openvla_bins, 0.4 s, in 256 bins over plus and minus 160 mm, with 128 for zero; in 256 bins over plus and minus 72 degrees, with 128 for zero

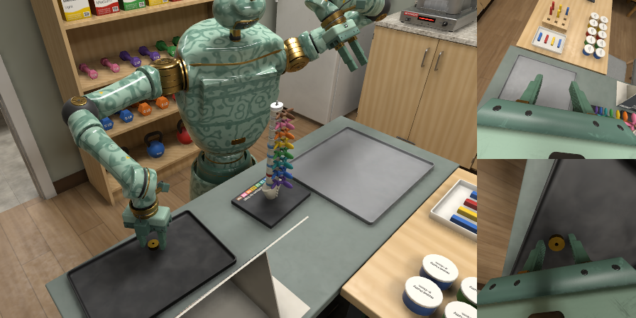R -230 226 953, 2 81 58, 99 9 -15, 46. L 341 -272 1010, 51 86 4, -67 43 -60, 53. Base. Camera 1503, -1 -81 -58

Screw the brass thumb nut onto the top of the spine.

128 128 128 128 128 128 52 128 128 128 128 128 128 122 128 128 128
